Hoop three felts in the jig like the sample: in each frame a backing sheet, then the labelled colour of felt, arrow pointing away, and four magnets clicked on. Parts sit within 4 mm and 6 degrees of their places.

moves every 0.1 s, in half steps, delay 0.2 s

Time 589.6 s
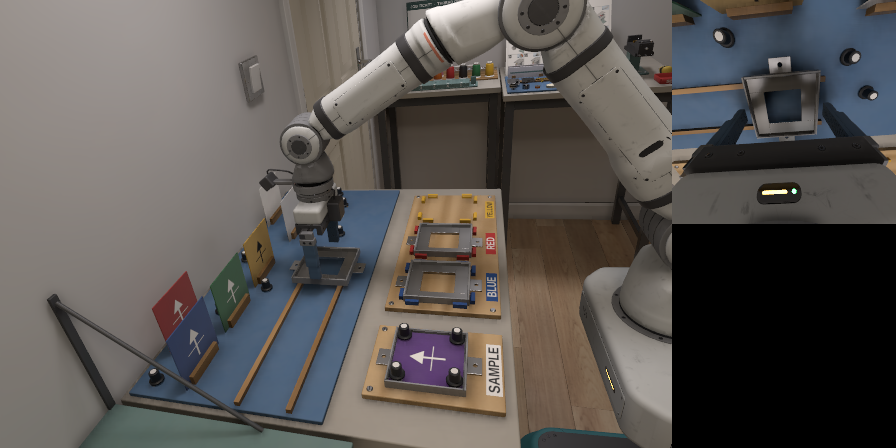C529 R480622429500600500527500596110e562521410

R500506500
hold
hold
R500500500500500500487
hold
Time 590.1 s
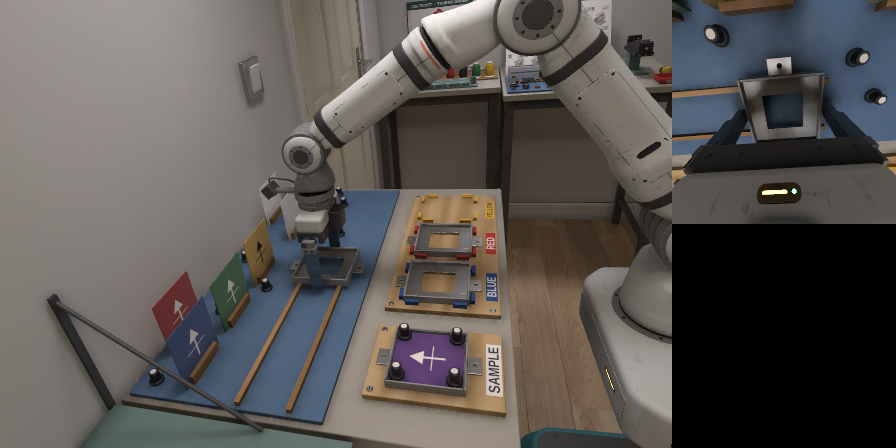C529 R480625429500600500527500596110e561522410

hold
hold
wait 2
R502486502
R508462504
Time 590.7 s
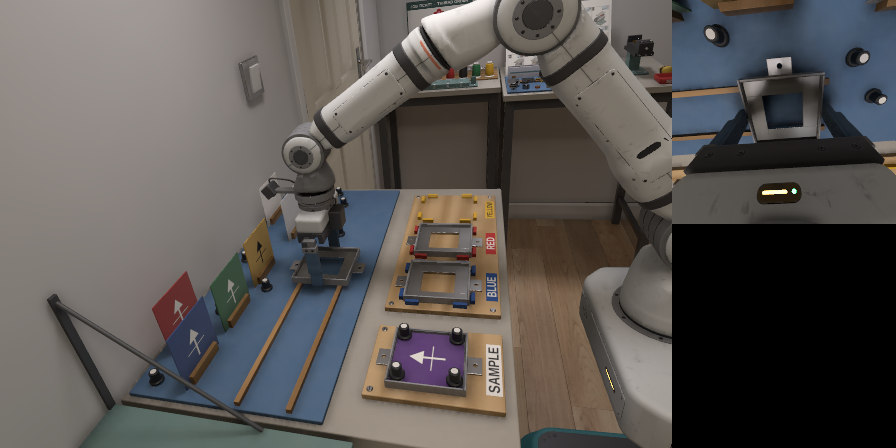C529 R480625429500600500527499596105e561522410

R526450516
R553462535
R575480551
R585492557
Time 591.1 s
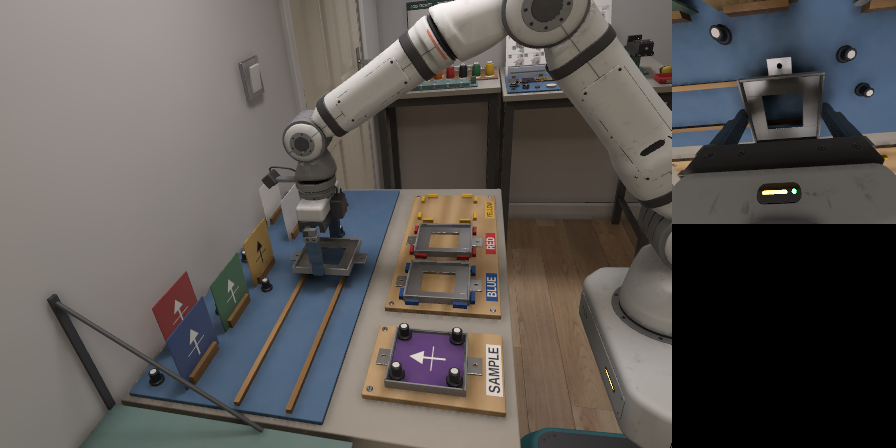C529 R484617432500600501527500596104e568518411

R587498560
R587500560
R589498560
R589498560
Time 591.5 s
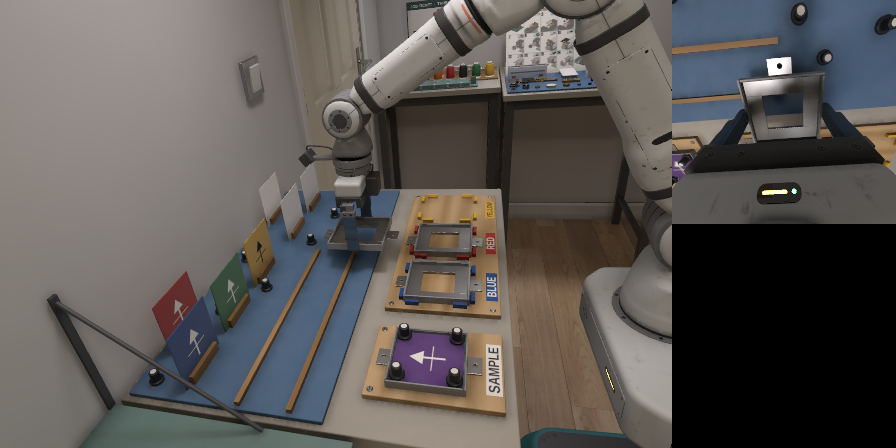C529 R502616444500600500527500596104e580512414

R587498560
R587500560
R587500560
R587498560
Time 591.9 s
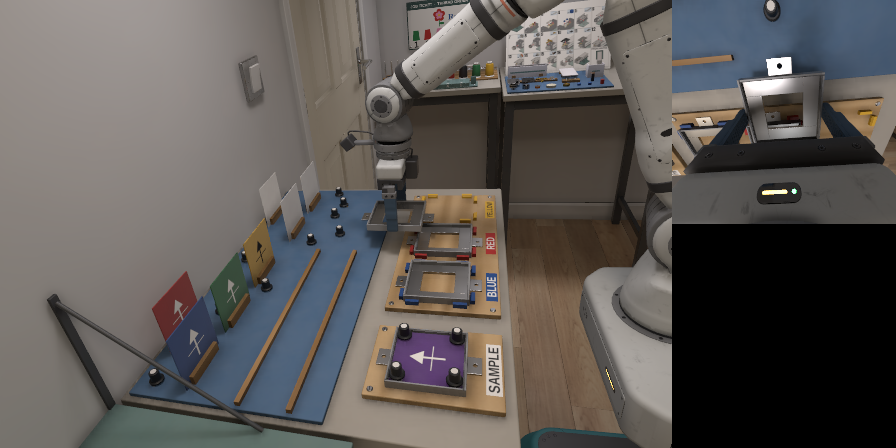C529 R521616457500600500527500596104e591508416

R581498557
R573500551
R557508539
R538520525
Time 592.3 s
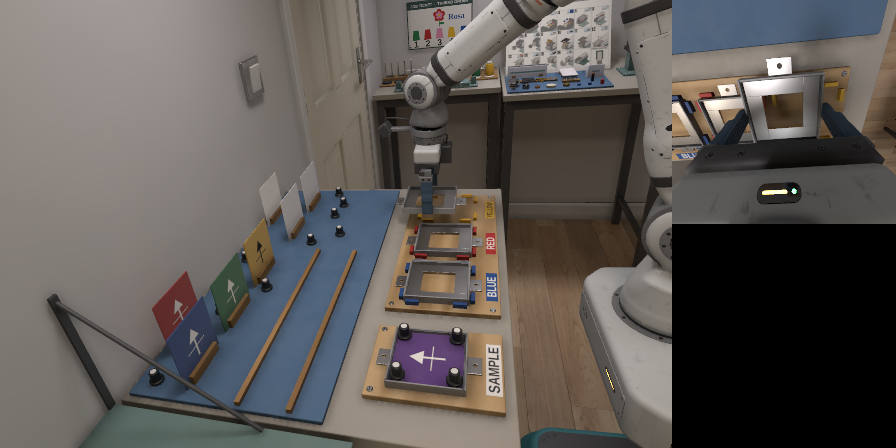C529 R540616470499600500527500596104e599506417

R518524512
R506512506
hold
R500498500
